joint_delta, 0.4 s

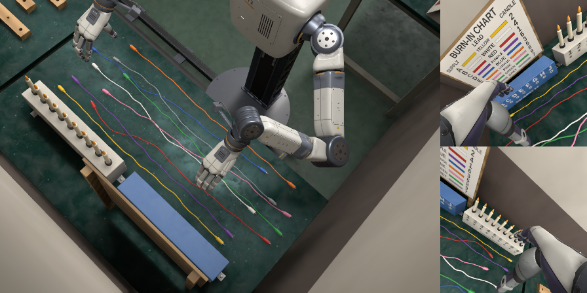R joints 78 52 -46 108 -116 100 -138, 563 -272 331, 0 0 -100, 100 0 0, 96, tips 15 -12 123, 21 106 124, 4 106 125, -13 107 122, -28 104 102. L joints 62 44 -42 110 49 -96 42, 582 228 242, 2 2 -100, -100 4 -1, 96, tips 15 12 123, 21 -106 124, 4 -106 125, -13 -107 122, -28 -104 102. Torso joints 635. Base. Camera 933 434 1490, -31 -18 -93, -68 73 9

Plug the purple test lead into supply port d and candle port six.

L359577607584459555355500 B500500500
